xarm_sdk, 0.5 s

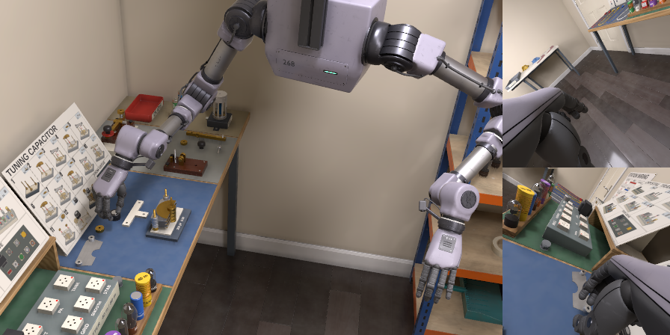R 448 -436 89, 5 0 -100, 99 -13 5, 22, tips 15 28 124, 22 65 125, 5 66 125, -11 41 66, -27 38 60. L 328 449 126, 0 0 -100, -100 0 0, 96, tips 15 12 123, 26 -105 124, 5 -106 125, -16 -106 122, -40 -102 103. Base. Camera 1492 469 1158, -76 -34 -56, -43 90 4
right.set_servo_cartesian([447.8, -435.8, 89.0, 177.1, -0.2, 82.8])
right.set_gripper_position(197)
right.move_thumb(15.4, 28.2, 123.9)
right.move_index(22.1, 65.2, 125.3)
right.move_middle(5.0, 65.5, 125.0)
right.move_ring(-11.4, 40.7, 66.0)
right.move_little(-27.1, 38.0, 59.9)
left.set_servo_cartesian([328.1, 449.3, 126.4, -180.0, 0.0, -90.0])
left.set_gripper_position(850)
left.move_thumb(15.0, 12.0, 123.1)
left.move_index(25.9, -105.4, 124.4)
left.move_middle(5.0, -106.2, 125.3)
left.move_ring(-16.1, -106.3, 121.7)
left.move_little(-39.7, -102.0, 103.2)
base.move(0.0, 0.0, 0.0)

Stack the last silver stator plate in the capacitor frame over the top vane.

right.set_servo_cartesian([496.7, -486.1, 57.9, 176.3, 0.0, 94.4])
right.set_gripper_position(208)
right.move_thumb(15.5, 27.4, 123.9)
right.move_index(22.0, 66.1, 125.8)
right.move_middle(5.0, 65.9, 125.1)
right.move_ring(-11.3, 40.9, 66.1)
right.move_little(-27.1, 38.0, 60.1)
left.set_servo_cartesian([328.3, 449.1, 126.4, -180.0, 0.0, -90.0])
